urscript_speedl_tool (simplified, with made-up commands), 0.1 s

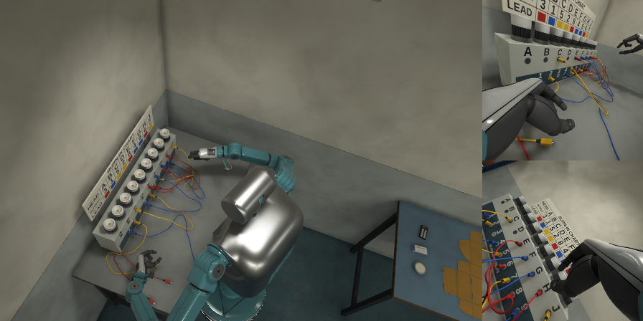R -50 1479 964, -69 70 18, -72 -63 -27, 13, tips 15 27 124, 16 66 126, 6 44 74. L -181 1621 488, 63 58 52, 67 -6 -74, 12, tips 15 -28 124, 16 -66 125, 6 -43 74. Base. Camera 1726, 11 83 54, 99 -14 0

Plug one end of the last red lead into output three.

right: speedl(in_tool([0.000, 0.000, 0.000, 0.00, 0.00, 0.00]), a=5)
right: rq_move(221)
right: set_thumb([0.000, 0.000, 0.000])
right: set_index([0.000, 0.000, 0.000])
right: set_middle([0.000, 0.000, 0.000])
left: speedl(in_tool([-0.015, 0.102, 0.000, -0.87, -0.09, 0.60]), a=5)
left: rq_move(222)
left: set_thumb([0.000, 0.000, 0.000])
left: set_index([0.000, 0.000, 0.000])
left: set_middle([0.000, 0.000, 0.000])
set_base([0.000, 0.000, 0.00])
